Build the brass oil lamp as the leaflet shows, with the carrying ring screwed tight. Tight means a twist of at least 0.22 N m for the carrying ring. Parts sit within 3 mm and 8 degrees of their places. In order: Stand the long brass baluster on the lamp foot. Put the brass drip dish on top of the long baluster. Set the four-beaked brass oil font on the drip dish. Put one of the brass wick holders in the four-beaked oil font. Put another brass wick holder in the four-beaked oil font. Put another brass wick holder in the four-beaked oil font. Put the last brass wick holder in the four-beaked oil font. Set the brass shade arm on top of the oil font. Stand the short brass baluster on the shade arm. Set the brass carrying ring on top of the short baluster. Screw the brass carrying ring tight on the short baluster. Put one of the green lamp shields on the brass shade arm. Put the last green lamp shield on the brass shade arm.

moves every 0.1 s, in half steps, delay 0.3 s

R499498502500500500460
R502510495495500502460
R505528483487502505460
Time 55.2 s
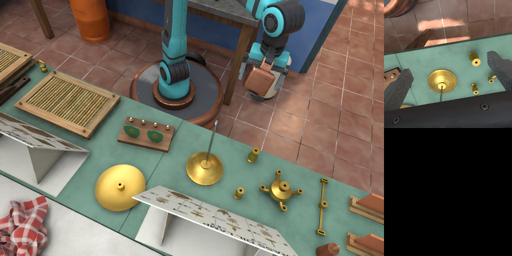C555 R568656406500600500594500466110

R511556465476502509480
R516582450466502511500
R521600437459502514500
R522610431453504516500
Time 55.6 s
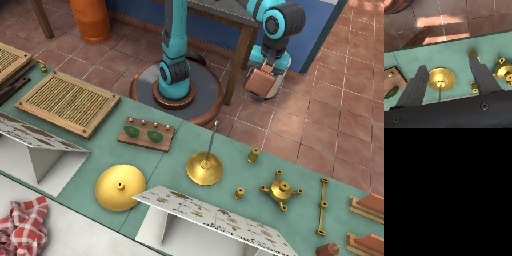C555 R569659403498600496594500465058

R524614427450504519500
R524616425450504519500
R525610430452504518500
R522600435455502517500
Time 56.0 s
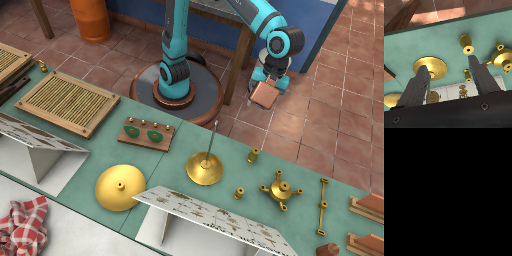C555 R572676392489596473593500463058

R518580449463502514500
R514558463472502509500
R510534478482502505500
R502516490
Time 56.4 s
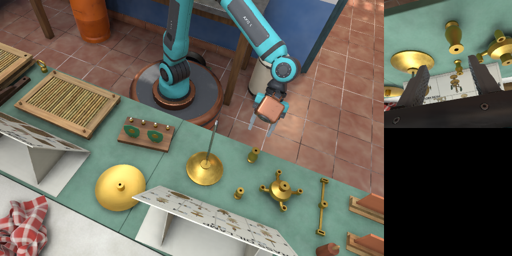C555 R576695380478583449592501461058

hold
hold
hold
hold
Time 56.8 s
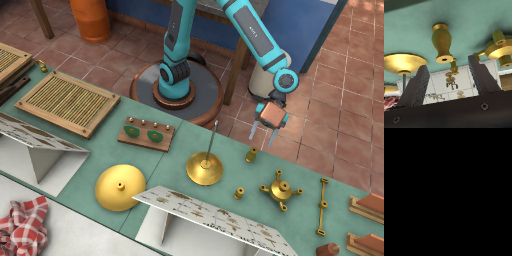C555 R578701376474577441592500460058

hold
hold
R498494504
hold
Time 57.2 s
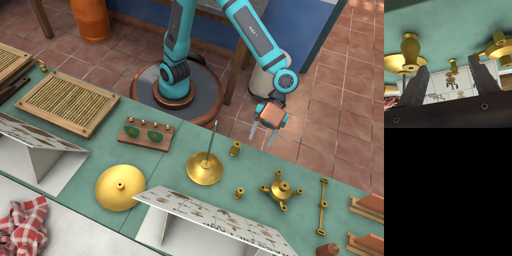C555 R578701376474577441592500460058

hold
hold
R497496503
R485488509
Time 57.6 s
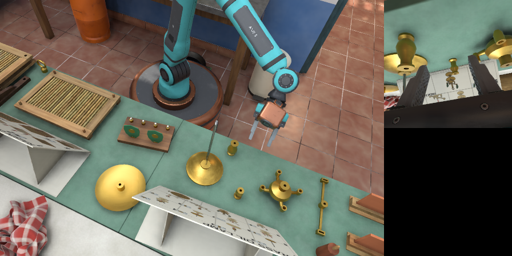C555 R578701376474577441592500460058

R469480515
R446474522
R429478527
R423492531
R428506529
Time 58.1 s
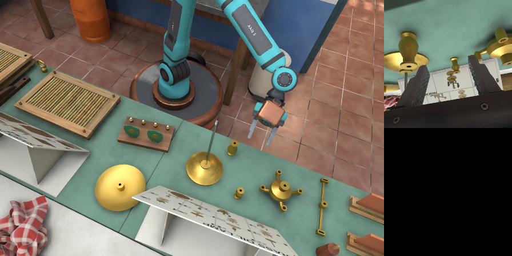C555 R576700377474577441592500460058

R444516523
R461516518
R478512510
hold
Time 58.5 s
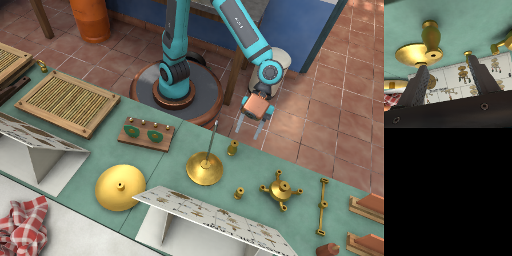C555 R564698382475577441592500460058

hold
hold
R494516493
R492536483
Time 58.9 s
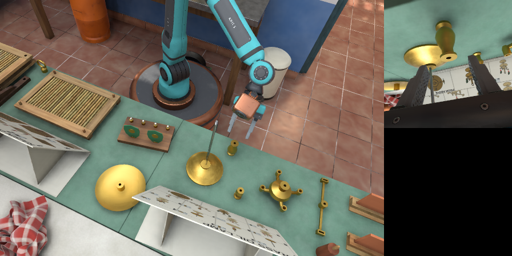C555 R559701383474577441592500460058

R488550473
R487550470
R487538475
R488526484
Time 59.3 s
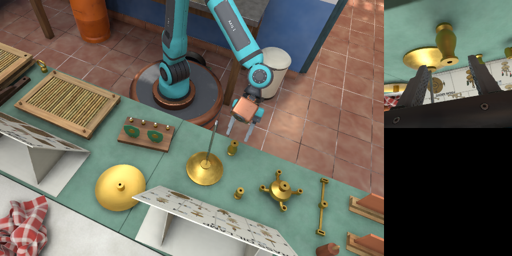C555 R558705381474577441592500460058

R492512492
R496504498
hold
hold
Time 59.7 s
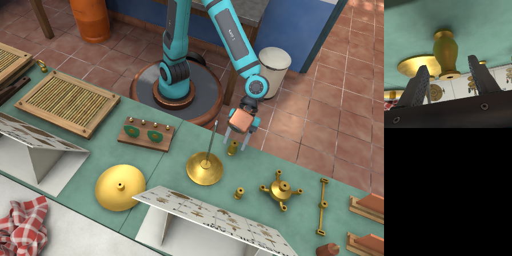C555 R556712377474577441592500460058

hold
R499496502500498500460
R499496502500498500460
R499496502500500500460
R499498502500500500465
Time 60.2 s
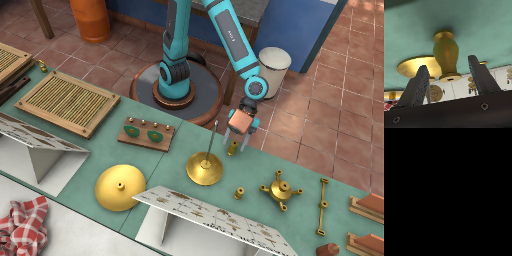C555 R556712377474577441592500460058

hold
hold
hold
hold
hold
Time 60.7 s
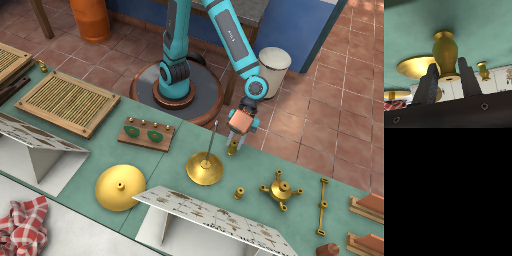C555 R556712377474577441592500460030

hold
R499474502
R499448502
R497410501498502499500
R496382500497504501500
R494362499497504501500
R492350499498504499500
R490346498500506500500
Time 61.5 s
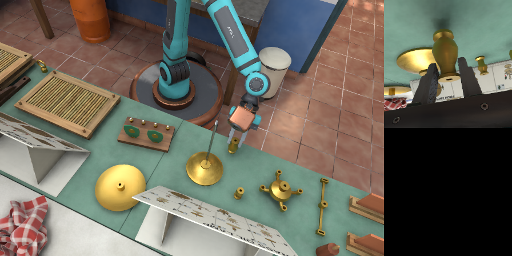C555 R556705377475577441592500460030

R489346495500506500500
R484348493499506502500
R479350488497506501500
R467352481498506499500
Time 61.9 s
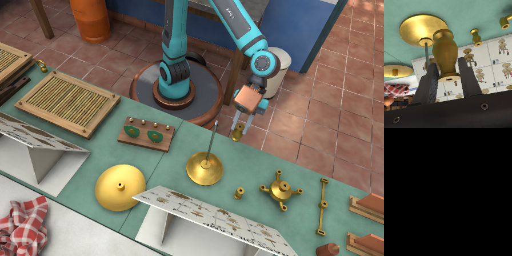C555 R555682376473577442591500458030

R453360473498506499500
R435374460498506499500
R418392448497506501500
R410416441499506502500
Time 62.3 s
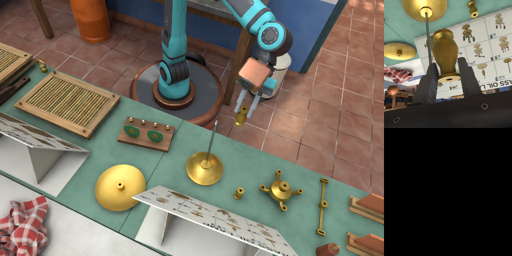C555 R552656374471577443589500455030

R410442442499506502500
R430474456
R453498473
R477508488
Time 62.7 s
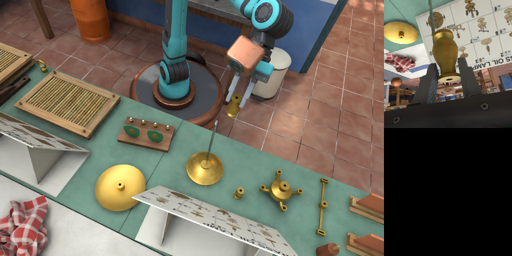C555 R539637365469577444588500452030

R490506498
hold
hold
hold
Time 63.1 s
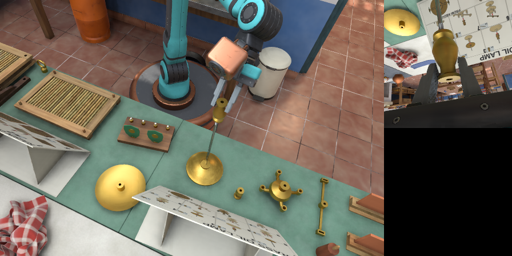C555 R530636359468577444587500450030

hold
R498500504
R498502504
R498504504
R498504504
R500506504
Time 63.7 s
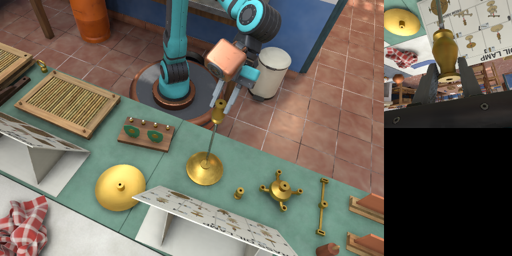C555 R529636359468577444587500450030

R498506504
R498506504
R498504504
hold
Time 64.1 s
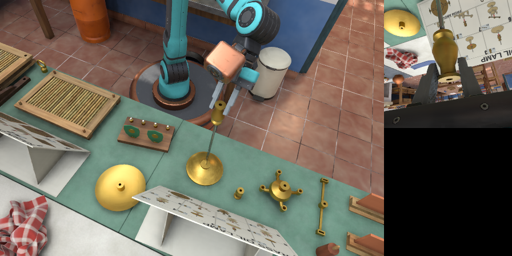C555 R529638359468577444587500450030

hold
hold
R499516502500500500507
R499536502
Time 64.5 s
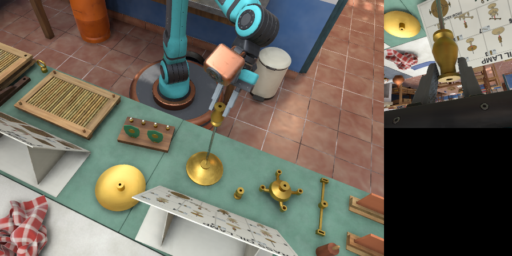C555 R529639359468577444587500450030

R499554502495500502500
R499556502489500506500
R499550502483500510500
R499542502479500513500
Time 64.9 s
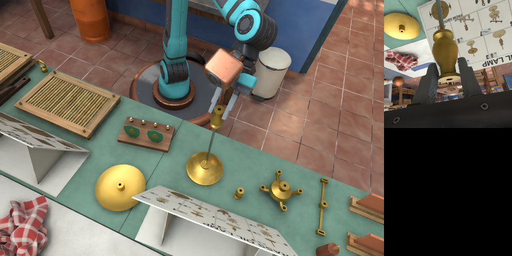C555 R529643358468577444587500450030

R497538501476500514500
R497536503476500514500
R498536504475500513500
R498536504476500515500
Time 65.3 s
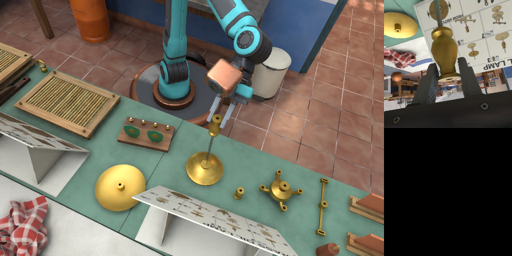C555 R529653358463569437587500450030

R498538504476500515500
R498538504476500515500
R500538504475500513500
R499538506476500514500
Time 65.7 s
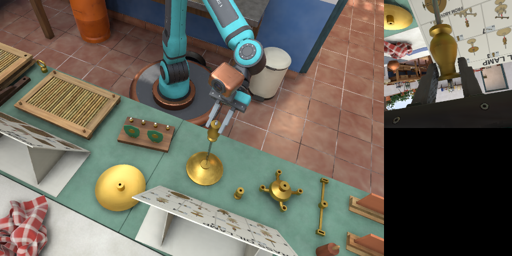C555 R529659358458555428587500450030

R499550506480500511500
R500562504488500508500
R498574504
R498578504497502501507
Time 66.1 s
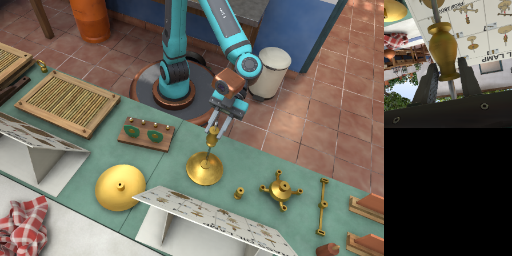C555 R529667358454541421587500450030

R498580504
R498580504500500500500
R498580504503500499500
R498578504
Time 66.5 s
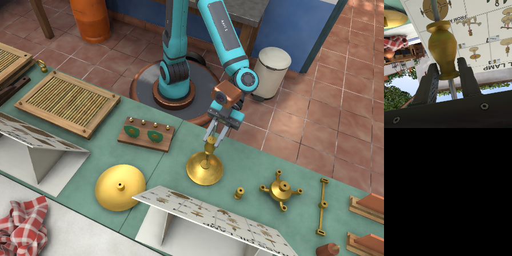C555 R529680358453536419587500450029

R498570504
R499558502
R499540502
R498526504
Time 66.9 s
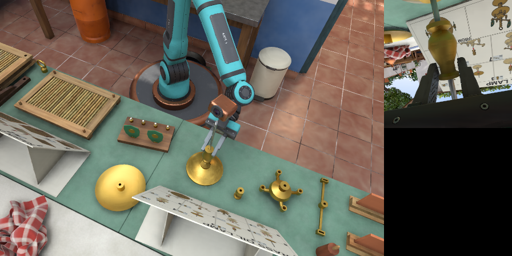C555 R529694358454537419587500450029

hold
hold
hold
R499496502500500500500
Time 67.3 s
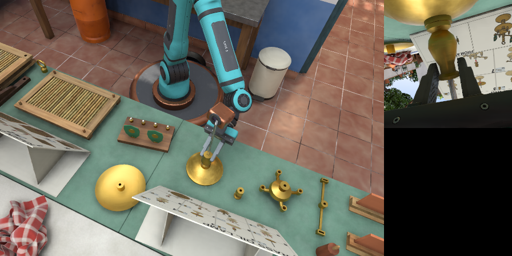C555 R529701358453537420587500450029

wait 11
R499496502500500500518
hold
hold
hold
hold
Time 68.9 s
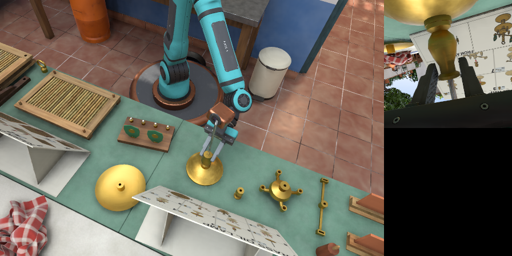C555 R529701358453537420587500450043

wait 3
R510494522500500500506
R517488545501502498500
R510474572508510492500
R484462585516520488500
R439462569525530483500
R397474540529536480500
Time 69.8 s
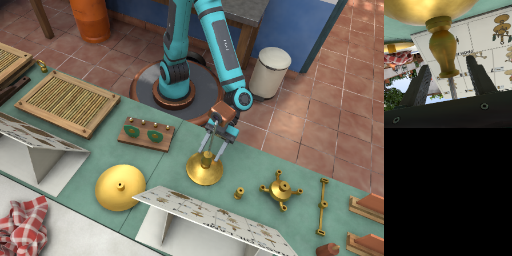C555 R530701361453537420587500450053

R371496500527534479500
R363512470521528483500
R363522450515520487500
R366528438511516490500
